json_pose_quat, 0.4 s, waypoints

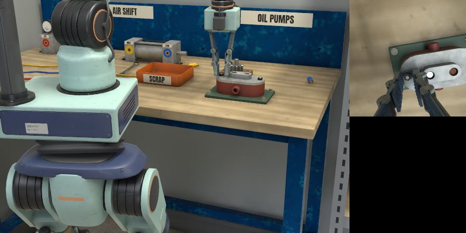R 398 -298 78, 1 0 -100, -17 -98 0, 19. Camera -1048 -367 487, 92 14 -36, 14 -99 -2
{"arm": {"position": [0.398, -0.298, 0.078], "rotation": [0.001, 0.996, -0.087, 0.004], "gripper": 0.019}}

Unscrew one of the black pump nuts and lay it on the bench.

{"arm": {"rotation": [0.001, 0.996, -0.084, 0.005], "gripper": 0.000}}
